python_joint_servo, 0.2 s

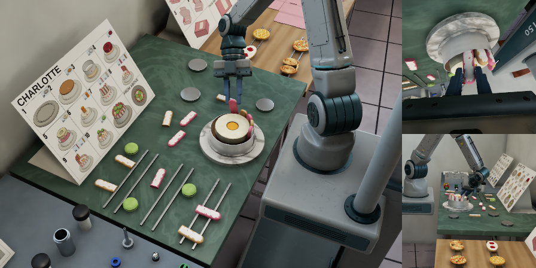R joints 53 32 27 122 16 67 -134, 354 -65 110, -29 67 -68, -96 -20 21, 22. Torso joints 538. Base. Camera 40 898 1065, 27 -62 -74, -92 -39 -1
arm.servo_j([0.934, 0.557, 0.473, 2.135, 0.281, 1.169, -2.332])
arm.gripper.move(0.022)
torso.move(0.538)
base.move(0.000, 0.000, 0.000)

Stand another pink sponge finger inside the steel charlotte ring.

arm.servo_j([0.930, 0.601, 0.462, 2.143, 0.278, 1.117, -2.337])
